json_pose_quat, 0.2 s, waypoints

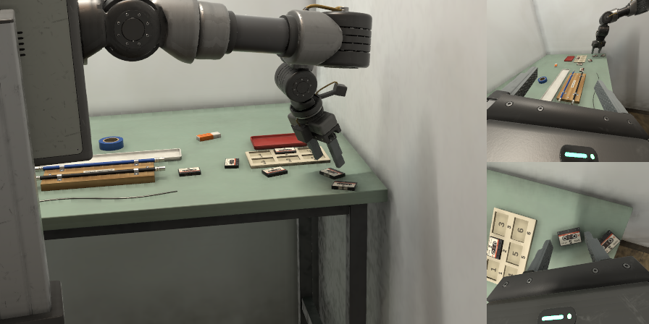R 370 -706 45, 16 -40 -90, -93 -36 -1, 62. L 502 51 227, 18 -98 -7, -93 -15 -34, 110. Camera -1234 -122 631, 92 -22 -33, -25 -97 -4
{"right": {"position": [0.370, -0.706, 0.045], "rotation": [0.121, 0.804, -0.552, 0.183], "gripper": 0.062}, "left": {"position": [0.502, 0.051, 0.227], "rotation": [0.339, 0.473, -0.558, 0.591], "gripper": 0.110}}

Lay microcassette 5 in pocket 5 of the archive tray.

{"right": {"rotation": [0.123, 0.804, -0.552, 0.180]}, "left": {"position": [0.502, 0.052, 0.227]}}
